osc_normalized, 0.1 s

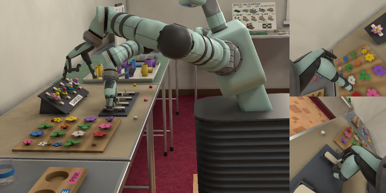R 534 147 13, -2 -9 -100, 6 99 -9, 4, tips 14 27 90, 16 50 91, 6 37 53. L 590 342 192, 0 0 -100, -95 -31 0, 61, tips 13 11 103, 13 -89 104, 5 -36 63. Base. Camera 206 1478 453, 15 -95 -28, -99 -14 -4

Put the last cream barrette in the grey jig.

[-0.003, 0.001, -0.004, 0.000, 0.000, 0.000, 1.00, 0.000, 0.000, 0.000, 0.000, 0.000, 0.000, 0.000, 0.000, 0.000, 0.000, 0.000, 0.000, 0.000, 0.000, 0.000, -0.51, 0.000, 0.000, 0.000, 0.000, 0.000, 0.000, 0.000, 0.000, 0.000, 0.000, 0.000, 0.000]
